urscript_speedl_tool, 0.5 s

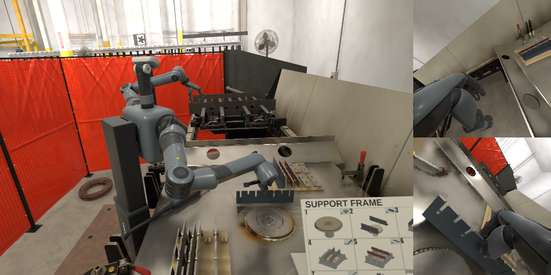R 243 621 936, 22 96 15, 4 -17 99, 0, tips 16 39 123, 24 54 125, 6 55 125, -14 43 57. L -90 288 1592, 0 100 -1, -96 0 -28, 45, tips 17 -16 123, 26 -78 125, 6 -77 125, -15 -78 121. Base. Camera 714, -2 34 94, 100 5 0

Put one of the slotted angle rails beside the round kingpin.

speedl(in_tool([0.009, -0.007, 0.038, -0.02, 0.03, 0.01]), a=5) # right
rq_move(255) # right
set_thumb([0.000, 0.000, 0.000]) # right
set_index([0.000, 0.000, 0.000]) # right
set_middle([0.000, 0.000, 0.000]) # right
set_ring([0.000, 0.000, 0.000]) # right
speedl(in_tool([0.000, 0.000, 0.000, 0.00, 0.00, 0.00]), a=5) # left
rq_move(136) # left
set_thumb([0.000, 0.000, 0.000]) # left
set_index([0.000, 0.000, 0.000]) # left
set_middle([0.000, 0.000, 0.000]) # left
set_ring([0.000, 0.000, 0.000]) # left
set_base([0.000, 0.000, 0.000])
